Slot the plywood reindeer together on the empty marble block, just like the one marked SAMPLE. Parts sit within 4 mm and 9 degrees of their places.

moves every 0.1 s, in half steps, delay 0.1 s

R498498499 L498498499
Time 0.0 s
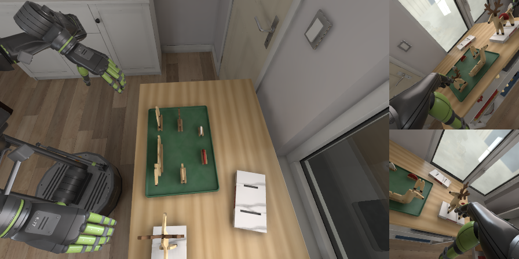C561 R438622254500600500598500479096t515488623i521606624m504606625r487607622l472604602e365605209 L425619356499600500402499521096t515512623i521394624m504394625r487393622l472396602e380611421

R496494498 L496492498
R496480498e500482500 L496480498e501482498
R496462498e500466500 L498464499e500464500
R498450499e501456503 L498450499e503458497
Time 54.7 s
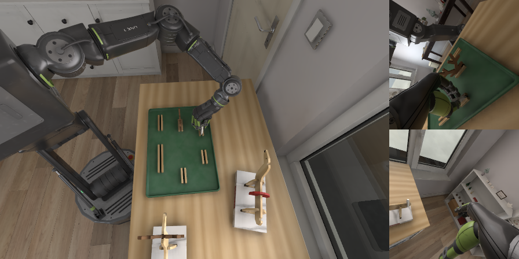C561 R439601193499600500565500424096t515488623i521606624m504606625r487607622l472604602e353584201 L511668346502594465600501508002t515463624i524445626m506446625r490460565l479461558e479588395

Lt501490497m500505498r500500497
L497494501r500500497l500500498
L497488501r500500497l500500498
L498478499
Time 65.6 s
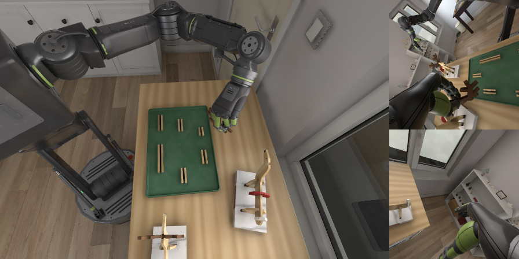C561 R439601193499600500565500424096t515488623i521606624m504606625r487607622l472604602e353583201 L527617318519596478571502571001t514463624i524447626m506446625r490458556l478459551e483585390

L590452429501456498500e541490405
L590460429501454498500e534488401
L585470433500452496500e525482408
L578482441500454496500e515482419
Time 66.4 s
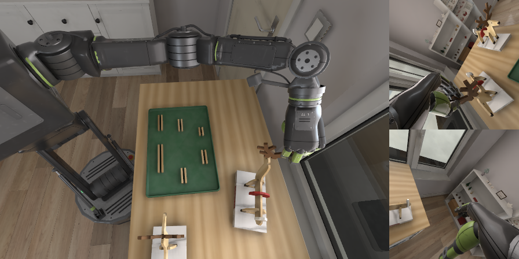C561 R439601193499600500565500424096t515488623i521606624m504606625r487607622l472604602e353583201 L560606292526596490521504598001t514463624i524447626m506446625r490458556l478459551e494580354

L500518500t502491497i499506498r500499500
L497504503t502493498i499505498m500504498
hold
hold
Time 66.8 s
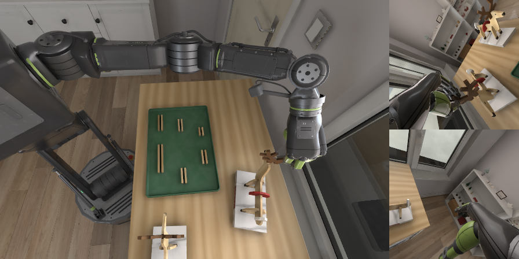C561 R439601193499600500565500424096t515488623i521606624m504606625r487607622l472604602e353583201 L563611290528596492518503598002t515463624i524447626m506446625r490457556l478459551e494582352

L493500501498502499500
L490504502496504498500
L492508503
L495510502498502499500
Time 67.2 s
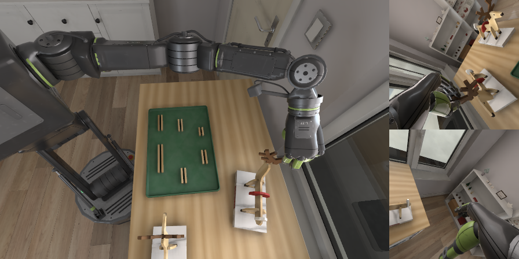C561 R439601193499600500565500424096t515488623i521606624m504606625r487607622l472604602e352583201 L563612290528595490519504598002t515463624i524447626m506446625r490457556l478459551e494583354

L496514500
L496516500
L496516500
L495516502
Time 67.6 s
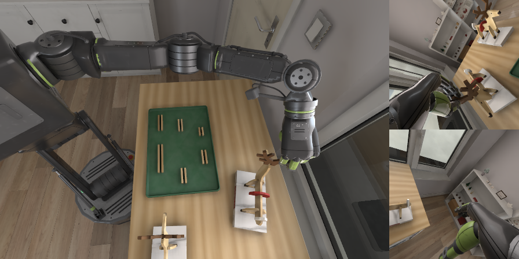C561 R439601193499600500565500424096t515488623i521606624m504606625r487607622l472604602e353583201 L563616290528595489520505598002t515463624i524447626m506446625r490457556l478459551e494585355

hold
L496500500
hold
hold
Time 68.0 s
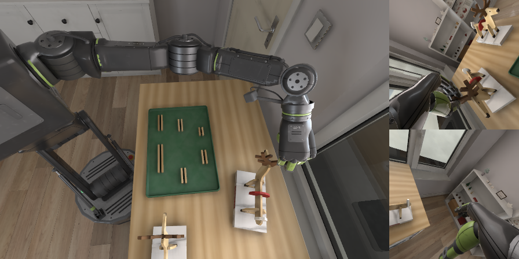C561 R439601193499600500565500424096t515488623i521606624m504606625r487607622l472604602e353583201 L563618290528595489520505598002t515463624i524447626m506446625r490457556l478459551e494586356

L496500500
L496502500
L496502500
L497502501
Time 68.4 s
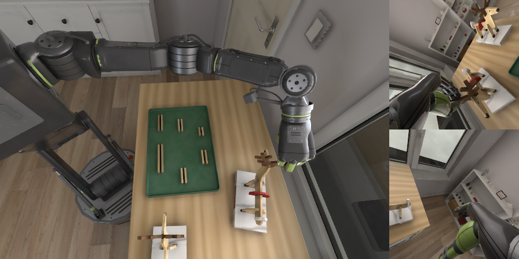C561 R439601193499600500565500424096t515488623i521606624m504606625r487607622l472604602e352583201 L562619290528595489520505598002t515463624i524447626m506446625r490457556l478459551e494586356

hold
hold
hold
L495498502t501496499i499502499m500502499
L495500502t501500500i500501500m500501500
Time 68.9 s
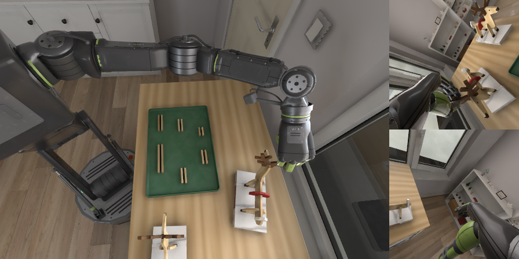C561 R439601193499600500565500424096t515488623i521606624m504606625r487607622l472604602e353583201 L563620290528595489520505598002t515463624i524447626m506446625r490457556l478459551e494586355

Lt500502500i500498500m500498500
Lt500504500i500496500m500495500
L496496500t500510500i502487500m500487500r500501502l500501501
L496490498t500517500i500484500m500481500r500500504l501503503
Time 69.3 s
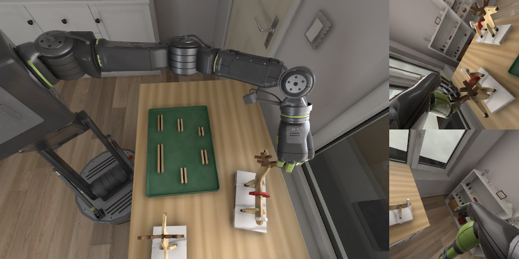C561 R439601193499600500565500424096t515488623i521606624m504606625r487607622l472604602e353583201 L563620291528595489520505598006t515466624i524445626m507444625r490457556l478459551e494587356

L496474500t500513500i499484500r500501504l501502505
L496454500t500507500i498491500l500501503
L497428503r500503504l500500502
L496412509r500502504l500500502
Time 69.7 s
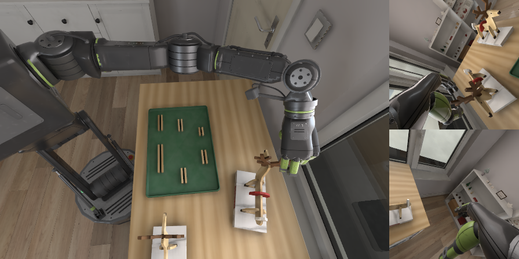C561 R439601193499600500565500424096t515488623i521606624m504606625r487607622l472604602e353583201 L563613290528595489520505598040t515481624i524426626m507426625r490458561l478461555e494585355

L502418538r500501505
L508436570r500500502l501500502
L512466585r500500502
L512490580l500500502
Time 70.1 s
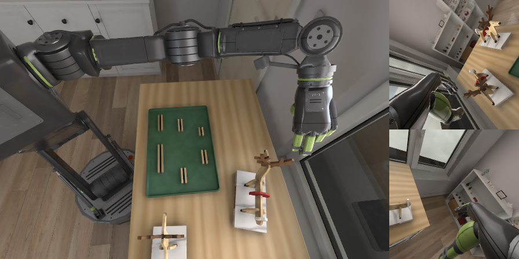C561 R438601193499600500565500424096t515488623i521606624m504606625r487607622l472604602e352583201 L564598300528595489520505598041t515481625i523426626m507425625r490460565l479461558e494576354

L509500561502500501500
L503500541
L497498516
L495496506
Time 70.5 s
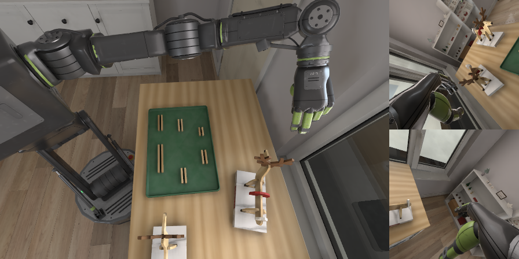C561 R439601193499600500565500424096t515488623i521606624m504606625r487607622l472604602e353583201 L567599312528595489520505598041t515481625i523426626m507425625r490460566l478461559e493575357

hold
hold
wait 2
L494498499
hold
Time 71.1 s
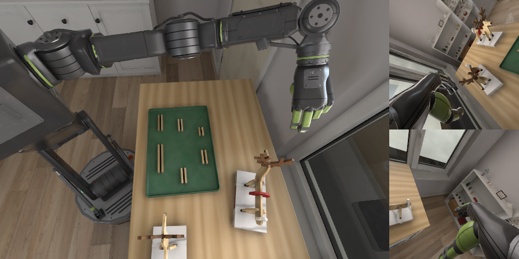C561 R439601193499600500565500424096t515488623i521606624m504606625r487607622l472604602e352583201 L567598313528595490520505598041t515481625i523426626m507425625r490460566l478461559e493574357

L494498499
hold
hold
hold
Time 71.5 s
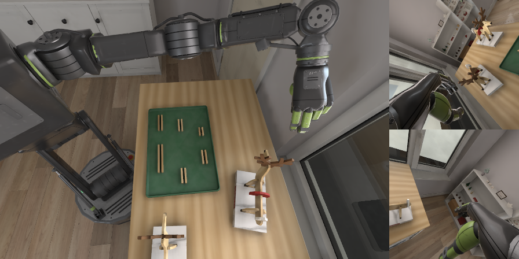C561 R439601193499600500565500424096t515488623i521606624m504606625r487607622l472604602e352583201 L567599312528595490520505598041t515481625i523426626m507425625r490460566l478461559e493575358

hold
hold
hold
hold
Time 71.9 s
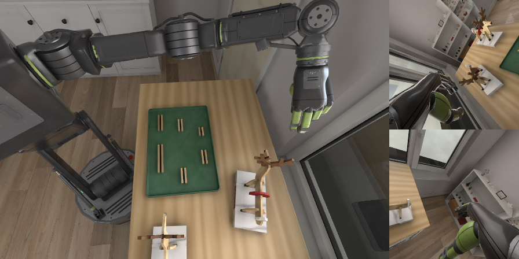C561 R439601193499600500565500424096t515488623i521606624m504606625r487607622l472604602e352583201 L567599312528595490520505598041t515481625i523426626m507425625r490460566l478461559e493575358

hold
hold
hold
hold
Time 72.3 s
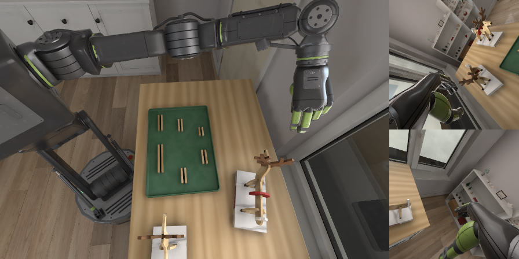C561 R439601193499600500565500424096t515488623i521606624m504606625r487607622l472604602e352583201 L567599312528595490520505598041t515481625i523426626m507425625r490460566l478461559e493575358

done
